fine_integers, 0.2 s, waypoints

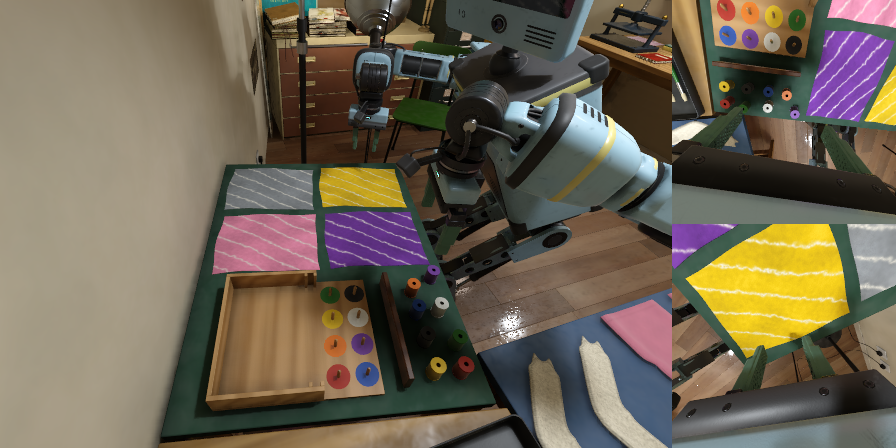R 458 -33 115, -1 -1 -100, 99 -17 -1, 50. L 375 438 247, 0 0 -100, 0 -100 0, 110. Base. Camera 575 851 643, -4 -71 -70, -100 0 6
45835,-3251,11476,24036,20213,-205,4964,37458,43819,24657,31413,4,2,11000,0,0,0

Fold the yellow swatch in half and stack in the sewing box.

46141,-4274,10626,22685,21716,-194,4664,37455,43832,24663,31412,8,1,11000,0,0,0
